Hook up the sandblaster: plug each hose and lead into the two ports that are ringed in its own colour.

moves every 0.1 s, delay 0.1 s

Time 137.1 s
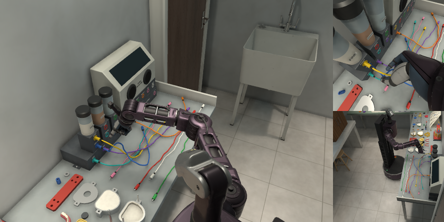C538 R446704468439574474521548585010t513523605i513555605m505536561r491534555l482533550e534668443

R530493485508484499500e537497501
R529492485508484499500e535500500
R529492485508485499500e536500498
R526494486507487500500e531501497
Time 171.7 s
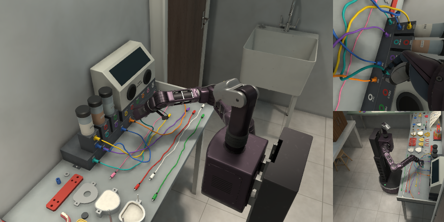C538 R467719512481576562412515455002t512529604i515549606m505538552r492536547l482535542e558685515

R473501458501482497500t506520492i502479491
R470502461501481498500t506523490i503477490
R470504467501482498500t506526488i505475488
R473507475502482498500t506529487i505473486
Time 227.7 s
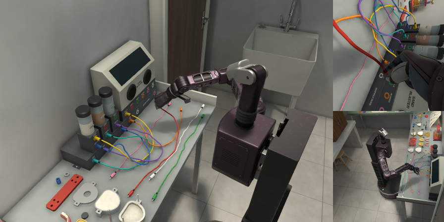C538 R491718537472577558424519438001t511531604i514550606m506538552r491536547l482535542e585674542

R466505498502481498500e469495497
R467508502502481498500e470501495
R472511506502483498500t507529485e473508494
R476513508503485499500
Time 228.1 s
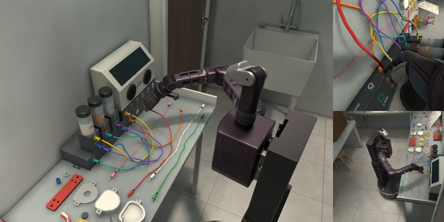C538 R476721537460576550444523420001t511531604i514550606m506538552r491536547l482535542e572673540

R480512508502488499500
R482509508502491499500
R486505506502495500500t505522491i503477490r500501499
R492502503t504514495i501485494
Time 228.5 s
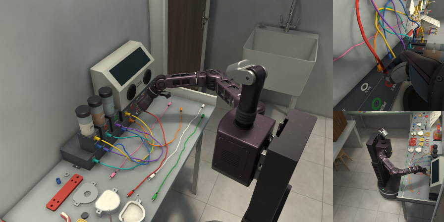C538 R467726541453576545458526413001t512531604i514550606m506538552r491536547l482535542e561677537

R497499501t504514495i501485495
R500499499500500500500
R500499498t501515495
hold
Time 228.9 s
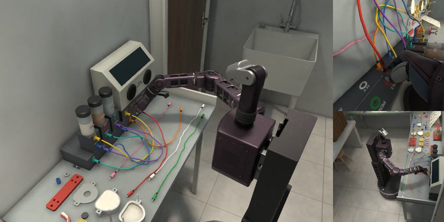C538 R465726542453576545458526413001t515530605i513551606m506538552r491537547l482535542e559678536

R500499499
R498498500500499500500
R496497501500498499500
R495498501t499514495i503484494
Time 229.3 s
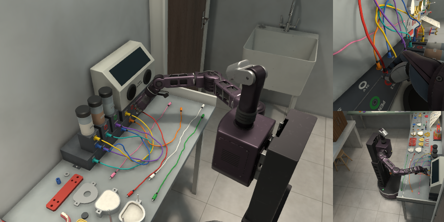C538 R465726542453576545459526412001t515530605i513551606m506537552r491537547l482535542e558678536

R495498501499499499500
R496498501
R496499501
R497499501
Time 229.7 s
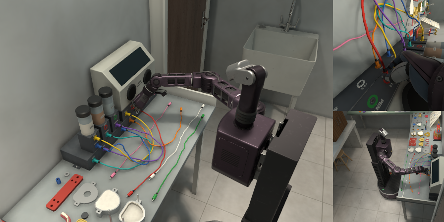C538 R463725543453577543461526412002t514530605i513551606m506538552r491537547l482535542e555679534

R497499501501500500500
Rt500517493i503481492
R498499500t500520492i504478491
Rt500523490i504476489
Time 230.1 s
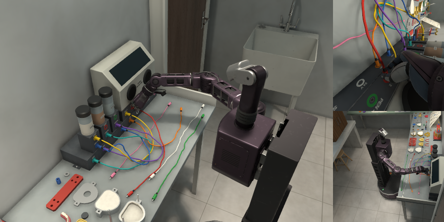C538 R462725543453577543461526412001t515530605i513551606m506538552r491537547l482535542e554679534

Rt500525488i504474487
Rt501529485i506470484
R498499502
R497499503t500528486
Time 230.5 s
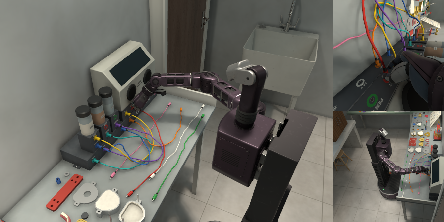C538 R462725543453577543461526412001t515531604i514551606m506538552r491537547l482535542e554679534

R496499503
R495499503
R494499504
R494500504
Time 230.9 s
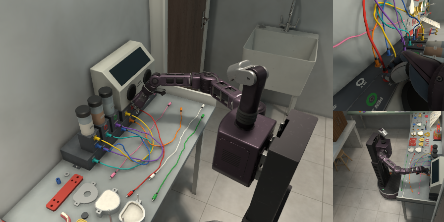C538 R462725544453577543461526412000t515531604i514551606m506538552r491537547l482535542e553679533

R494501504
hold
R495500503
hold
